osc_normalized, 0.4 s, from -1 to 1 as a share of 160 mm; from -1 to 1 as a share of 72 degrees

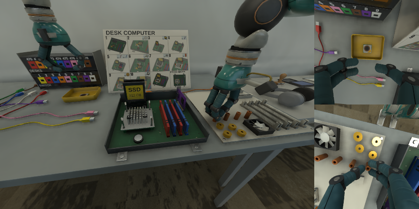R 423 -236 35, 1 -1 -100, -25 97 -1, 6, tips 0 -12 145, 12 11 146, -12 11 146. L 647 263 126, 9 1 -100, 6 -100 -1, 33, tips 0 26 130, 12 -24 131, -12 -25 131. Base. Head -8 33. Camera 196 -13 235, 83 -12 -54, -14 -99 0

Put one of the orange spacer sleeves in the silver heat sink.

[0.000, 0.000, 0.000, 0.000, 0.000, 0.000, 0.98, 0.000, 0.026, -0.012, 0.000, -0.017, -0.011, 0.000, -0.018, -0.011, 0.000, 0.000, 0.000, 0.000, 0.000, 0.000, 0.47, 0.000, 0.000, 0.000, 0.000, 0.000, 0.000, 0.000, 0.000, 0.000, 0.000, 0.000, 0.000, 0.000, 0.000]
